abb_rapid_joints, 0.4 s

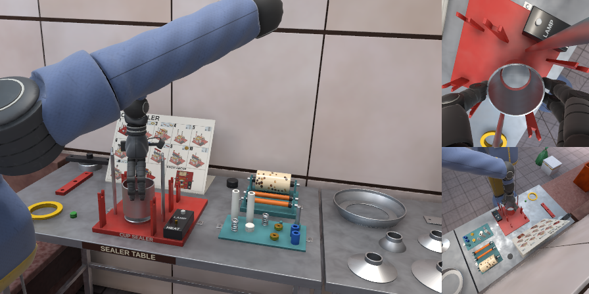R joints 120 39 -127 128 -63 7 -27, 601 -209 131, 0 0 -100, -94 -34 0, 94, tips 0 -59 176, 15 58 178, -15 57 178. Torso joints 611. Base. Camera -452 -700 659, 93 20 -32, 22 -97 4
MoveAbsJ [119.6,39.5,-127.5,127.9,-63.1,7.2,-27.5], vmax, fine, tool0;
g_MoveTo 93.9;
Set_thumb [0.0,-58.8,176.5];
Set_index [15.2,57.9,178.0];
Set_middle [-15.2,57.3,178.0];
Set_torso [611.0];
Set_base [0.0,0.0,0.0];

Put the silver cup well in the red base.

MoveAbsJ [117.0,40.6,-125.6,127.8,-64.2,5.6,-28.0], vmax, fine, tool0;
g_MoveTo 78.9;
Set_thumb [0.0,-37.7,174.6];
Set_index [15.2,40.5,177.2];
Set_middle [-15.2,40.8,177.1];
